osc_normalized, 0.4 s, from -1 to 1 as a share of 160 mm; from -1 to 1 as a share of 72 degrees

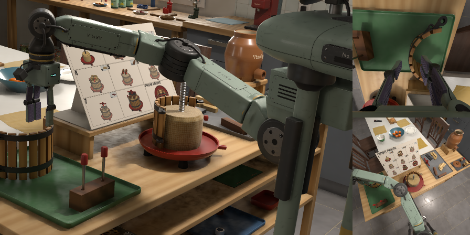R 755 356 174, 0 0 -100, 96 27 0, 46. Base. Camera -509 1033 657, 70 -64 -31, -65 -75 8

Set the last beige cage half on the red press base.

[0.000, 0.002, -0.042, 0.000, 0.000, 0.000, 0.50, 0.000, 0.000, 0.000]
